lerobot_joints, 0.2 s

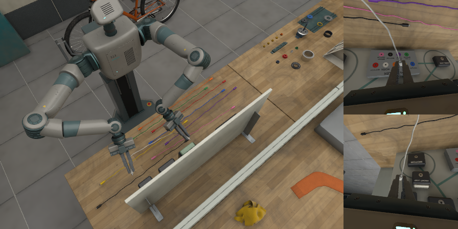R joints 112 53 -121 122 -134 72 -82, 681 -340 1129, 68 -21 -71, 29 96 0, 12. L joints 102 8 -127 108 -132 77 -50, 681 48 1010, 68 19 -71, -26 96 0, 12. Torso joints 816. Base. Camera 1099 -351 2341, -39 28 -88, 62 79 -3
{"right_j1.pos": 111.5, "right_j2.pos": 52.6, "right_j3.pos": -121.1, "right_j4.pos": 122.3, "right_j5.pos": -133.8, "right_j6.pos": 72.0, "right_j7.pos": -81.8, "right_grip.pos": 9, "left_j1.pos": 101.5, "left_j2.pos": 7.9, "left_j3.pos": -127.1, "left_j4.pos": 107.5, "left_j5.pos": -131.7, "left_j6.pos": 77.0, "left_j7.pos": -50.0, "left_grip.pos": 9, "t1.pos": 815.9, "forward.pos": 0.0, "left.pos": 0.0, "turn_left.pos": 0.0}

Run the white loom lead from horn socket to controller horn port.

{"right_j1.pos": 117.5, "right_j2.pos": 56.5, "right_j3.pos": -120.3, "right_j4.pos": 123.1, "right_j5.pos": -127.4, "right_j6.pos": 63.5, "right_j7.pos": -97.2, "right_grip.pos": 0, "left_j1.pos": 102.8, "left_j2.pos": 7.4, "left_j3.pos": -126.5, "left_j4.pos": 108.4, "left_j5.pos": -134.9, "left_j6.pos": 71.4, "left_j7.pos": -55.6, "left_grip.pos": 0, "t1.pos": 815.6, "forward.pos": 0.0, "left.pos": -0.2, "turn_left.pos": 0.0}
